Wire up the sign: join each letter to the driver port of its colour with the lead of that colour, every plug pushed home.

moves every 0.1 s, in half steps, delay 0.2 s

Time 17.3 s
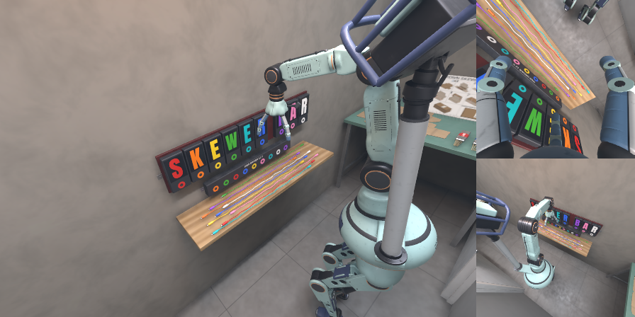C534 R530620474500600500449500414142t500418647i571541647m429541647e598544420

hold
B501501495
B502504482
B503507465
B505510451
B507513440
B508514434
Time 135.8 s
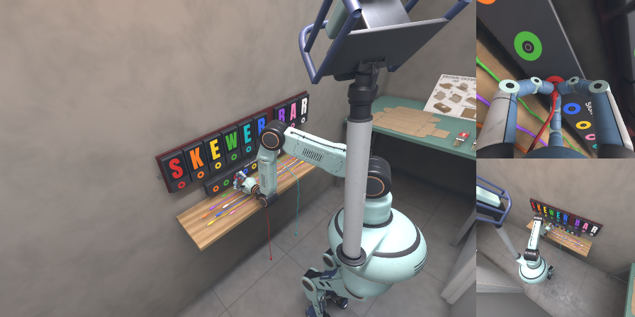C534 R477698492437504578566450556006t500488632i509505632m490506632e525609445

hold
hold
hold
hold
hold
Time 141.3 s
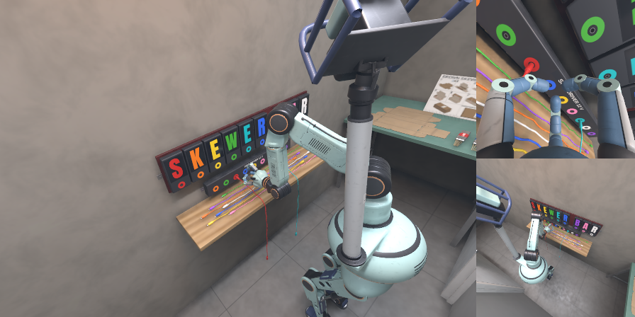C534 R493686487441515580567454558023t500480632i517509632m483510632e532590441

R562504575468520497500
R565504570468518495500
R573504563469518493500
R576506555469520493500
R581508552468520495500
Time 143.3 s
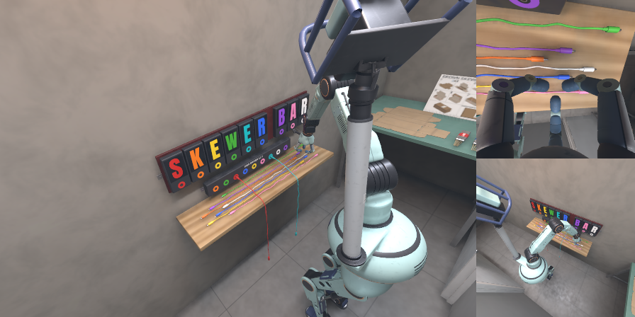C534 R585698546497597523598499520023t500480632i517509632m483510632e589573470

R581512524474516496500
R558510516482512497500
R533506510490506498500
R512502504
hold
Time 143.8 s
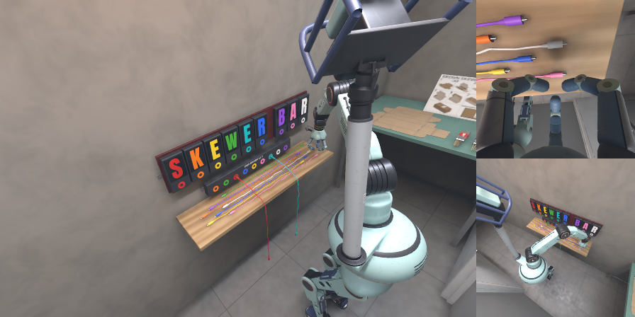C534 R606701551500600501600500506023t500480632i517509632m483510632e600585481

hold
hold
R498512502500496500500
R496526501500492500500
R494542501500488500500
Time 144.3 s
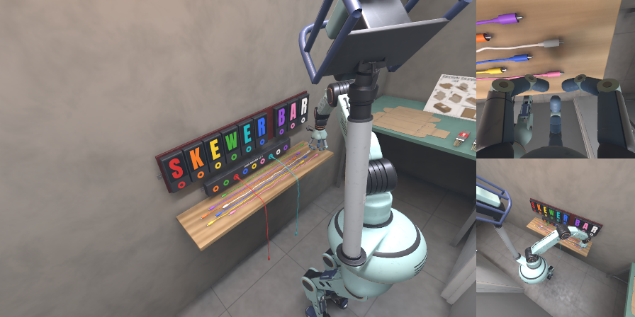C534 R606701552500600500600500506023t500480632i517509632m483510632e600587481

R492552501500486500500
R494546501
R498536500502496500500
R500520500
R500512500
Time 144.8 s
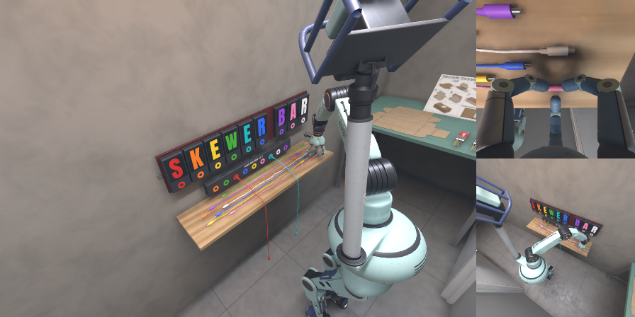C534 R605713552500600500599500515023t500480632i517509632m483510632e600593485

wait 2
Rt500501501m500500501
hold
Rt500505500i496498500m504498500
R500502500t500505500
R500504500i496498500m504498500
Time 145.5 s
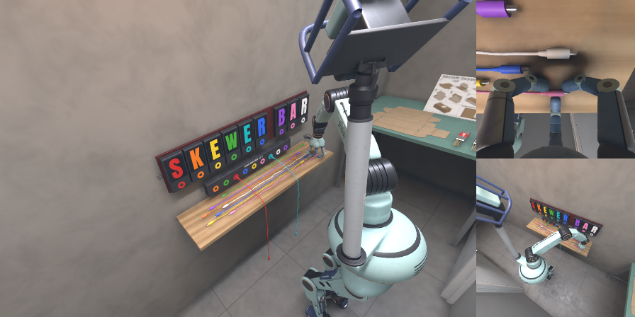C534 R605715552500600501599500515022t500481633i517509632m483510633e600595486

Rt500499500i499500500m501500500
Rt500501499i497499498m503498498
Rt500503497i495498496m505497496
R500502500t500503498i496498497
R502492500m505497497
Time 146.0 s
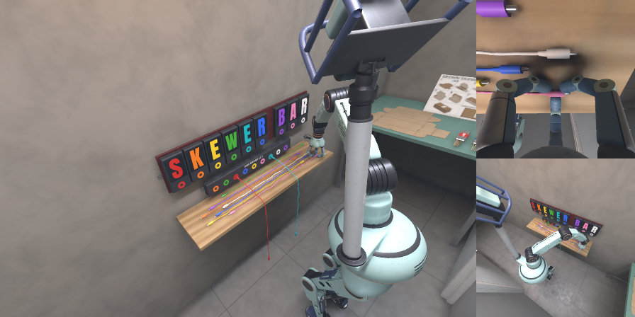C534 R605715552500600501599500515016t500484632i514507632m486508632e600595486

R502482498500502500500t500503499i497500499
R512476488500508500500m505496498
R522476477498514500500
R534486467500522500500m505496497
R537502462500526500500
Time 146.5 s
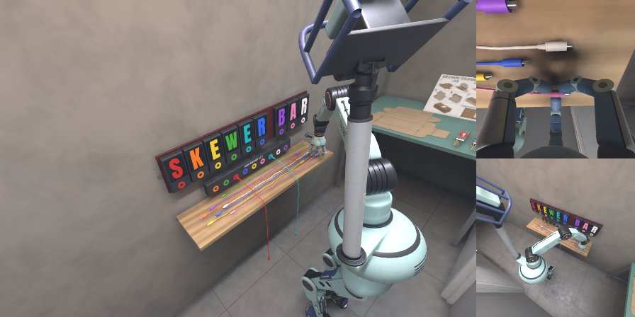C534 R606712551500600501599500513013t500486632i512506631m486508632e600592485

R527514470500518500500
R513522482498510500500
R506520491
R502512498500502500500
R500506500
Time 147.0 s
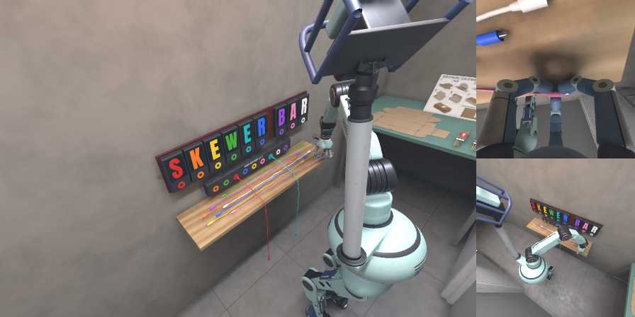C534 R613714543500600500600500495013t500486632i512506631m486508632e604588482

hold
Ri498501500m505495496
hold
Rt500502499m504496497
Rt500501499i499500499m501499499
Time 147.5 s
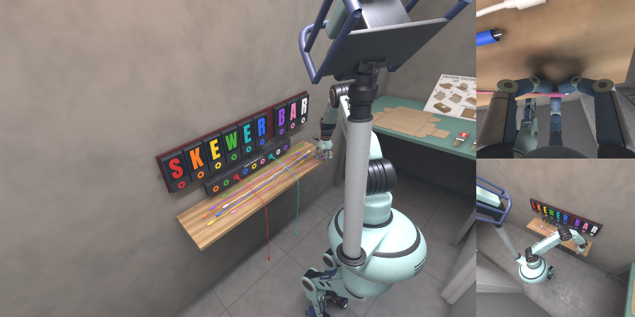C534 R613715543500600500600500495013t500486632i512506631m486508632e604589483

Rt500499500i501500499m499501500
Rt500497500i503502500m497502500
Rt500495500i505503500m496502500
Rt500490500i508506501m492504500
Ri507505501m494503500
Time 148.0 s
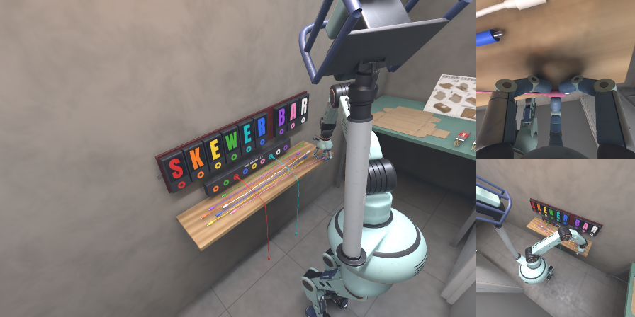C534 R613715543500600500600500495018t500484632i514507631m484510632e604589483

hold
Rt500498501
Ri501501501
hold
R500494500
R500484500
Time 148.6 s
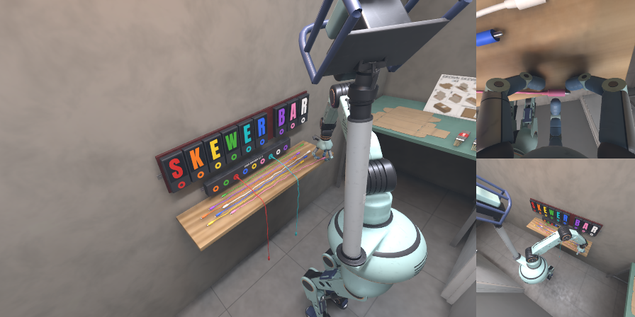C534 R613715543500600500600500495035t500474633i522513632m478513632e604589483

R500476498504504503500
R499476496508510503500
R499482496513518504500
R497490493517524507500
R497494491519528505500
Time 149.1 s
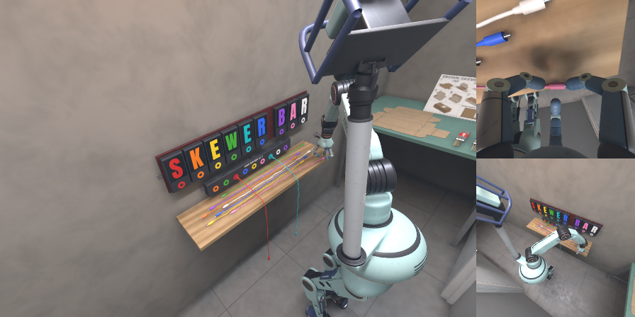C534 R613710542498600505599502489036t500474633i522513633m477513632e604585480

R495498491522530504500
R493498491524530502500
R495498491522530500500
R495498491523530498500
R495498491523530496500
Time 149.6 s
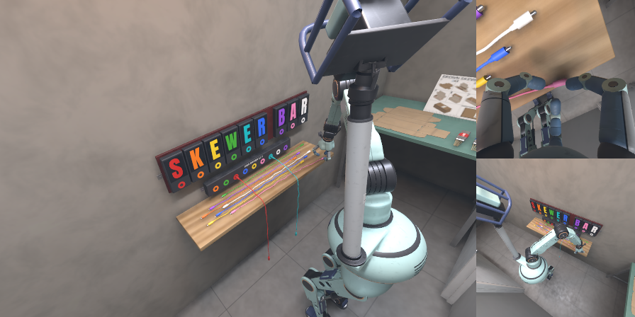C534 R612709541499597525593510465036t500474633i522513633m477513632e603578475

R494500489522530491500
R493498491522528489500
R493498491522528488500
R493500491521526485500
R493500491521526481500
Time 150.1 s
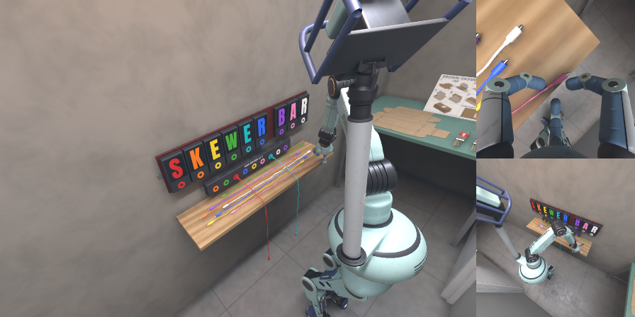C534 R611708539514589543581515443036t500474633i522513633m477513632e597574472

R493500491522524479500
R491500490520524479500
R491500492520524477500
R493500493520522475500
R493500493520522475500
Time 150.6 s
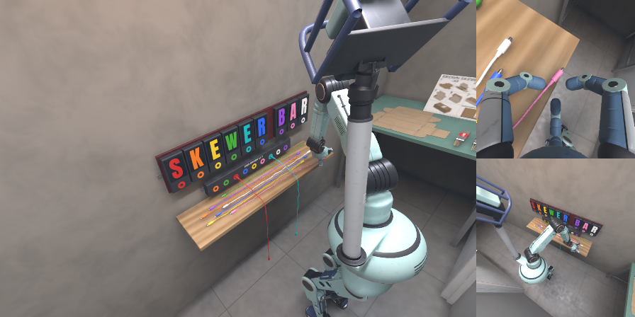C534 R610707537541574553567515428036t500474633i522513633m477513632e586578473

R493500495518520477500
R495500495518518479500
R496500497513514482500
R496502497508510487500
hold
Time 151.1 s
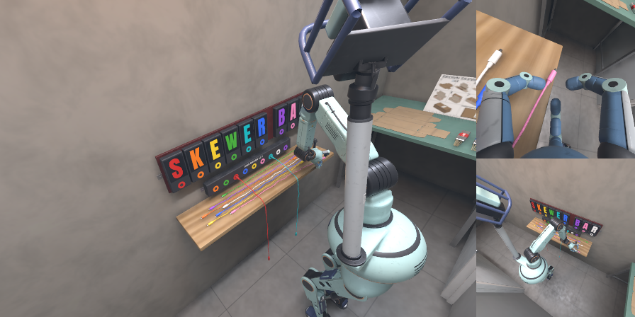C534 R609706535565554554556515419036t500474633i522513633m477513632e574588477

R500500500502502498500
hold
R500500500
R500502500
R505508505500498500500
R514514511500496500500
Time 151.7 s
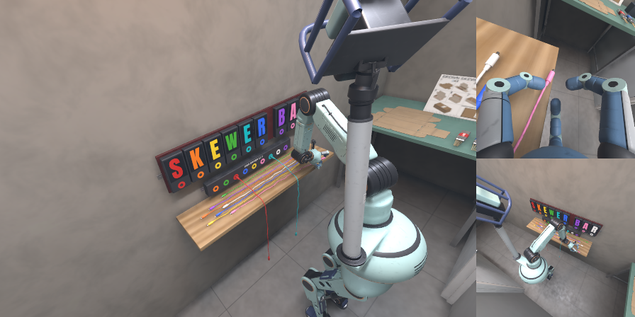C534 R609706535569549554554515417036t500474633i522513633m477513632e571591478

R524522516500494498500
R527530519500494498500
R523528518502494500500
R516522513
R509514508
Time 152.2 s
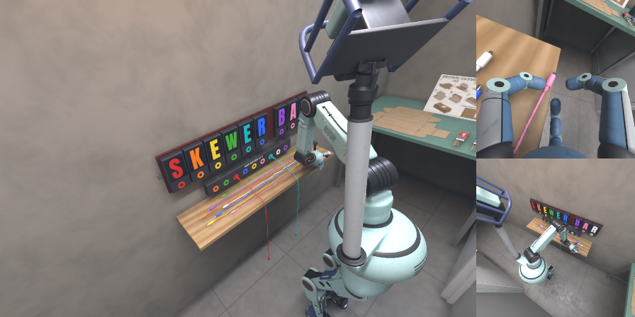C534 R613711538567548556557515419036t500474633i522513633m477513632e574596481

R505508505
hold
hold
R500500500
hold
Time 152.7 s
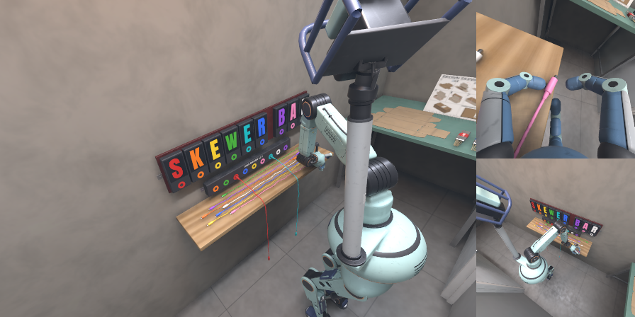C534 R616715540566548557558516420036t500474633i522513633m477513632e576599483

Rt500506500i496497500m504498501
R500500498
R500498498i496497500m504498500
R503498496t500503500i495497500m505497500
Rt500503500i495498500m505497500
Rt500503500i495498500m505497500
Rt500504500i495497500m505497500
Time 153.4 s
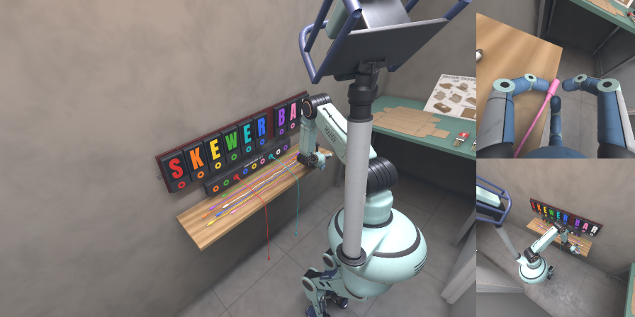C534 R616714540566548557558516420023t500480633i516509633m483510633e576599483

Rt500504500i495497500m505497500
R500498498t500505500i495497500m505497500
R500496498t500505499i499499499m505497499
R500492500t500501499i498498498m502499498
R502486500t500502497i495497496m504497496
